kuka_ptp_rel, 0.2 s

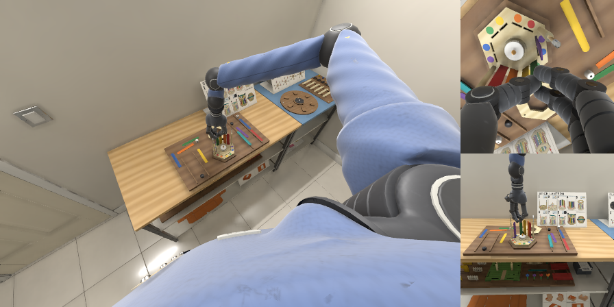R joints 88 37 -108 104 -68 -12 91, 748 -168 159, 11 3 -99, 43 90 7, 0, tips 0 -7 175, 15 4 177, -15 6 177. Torso joints 859. Base. Head -20 55. Camera 126 -31 883, 53 -19 -82, -34 -94 0

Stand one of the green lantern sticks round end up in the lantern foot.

PTP_REL {A1 -0.34, A2 0.00, A3 -0.07, A4 -0.20, A5 0.25, A6 -0.24, A7 -0.23}
